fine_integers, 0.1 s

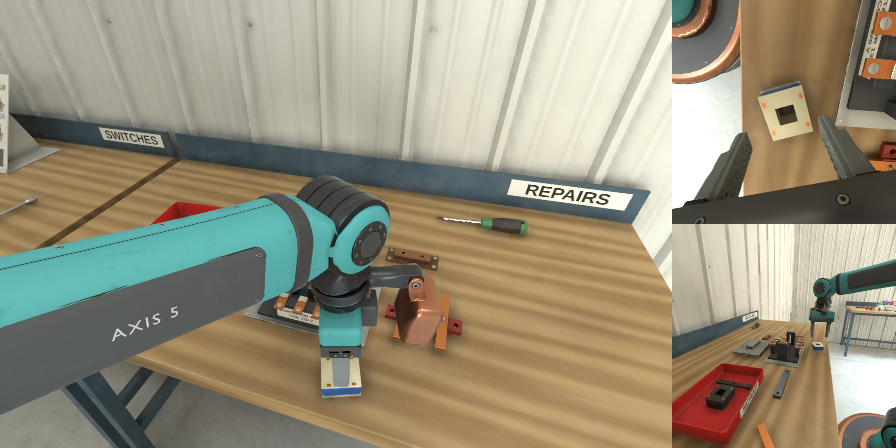R 421 -192 77, 0 0 -100, 94 33 0, 65. Base. Camera 146 -290 515, 76 28 -59, 34 -94 -2
42126,-19156,7750,18155,25627,-51,6451,0,0,0

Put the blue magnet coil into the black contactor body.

42230,-19031,7651,18034,25693,74,6451,-16,17,0
